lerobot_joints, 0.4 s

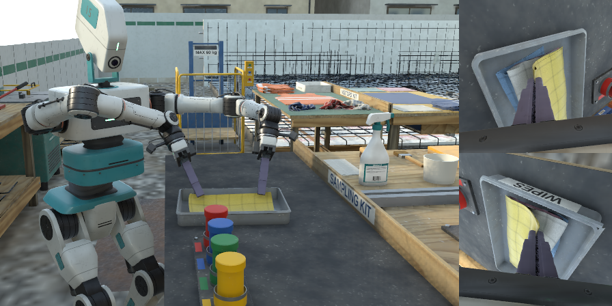R joints 107 2 -108 99 -113 75 49, 511 55 56, 59 1 -80, -66 59 -48, 2. L joints 90 41 -88 66 -73 68 -112, 641 204 58, 25 -43 -87, 65 -59 48, 2. Torso joints 268. Base. Camera 1623 -922 558, -69 69 -24, 71 71 0
{"right_j1.pos": 107.2, "right_j2.pos": 1.9, "right_j3.pos": -108.0, "right_j4.pos": 99.3, "right_j5.pos": -112.8, "right_j6.pos": 75.4, "right_j7.pos": 49.1, "right_grip.pos": 2, "left_j1.pos": 89.7, "left_j2.pos": 40.6, "left_j3.pos": -87.5, "left_j4.pos": 66.4, "left_j5.pos": -73.4, "left_j6.pos": 67.7, "left_j7.pos": -111.9, "left_grip.pos": 2, "t1.pos": 267.8, "forward.pos": 0.0, "left.pos": 0.0, "turn_left.pos": 0.0}

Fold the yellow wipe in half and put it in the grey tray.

{"right_j1.pos": 106.1, "right_j2.pos": 1.4, "right_j3.pos": -107.9, "right_j4.pos": 99.4, "right_j5.pos": -113.0, "right_j6.pos": 75.1, "right_j7.pos": 50.6, "right_grip.pos": 0, "left_j1.pos": 89.4, "left_j2.pos": 41.5, "left_j3.pos": -88.1, "left_j4.pos": 67.4, "left_j5.pos": -74.0, "left_j6.pos": 68.0, "left_j7.pos": -111.6, "left_grip.pos": 0, "t1.pos": 267.8, "forward.pos": -0.1, "left.pos": 0.0, "turn_left.pos": 0.0}
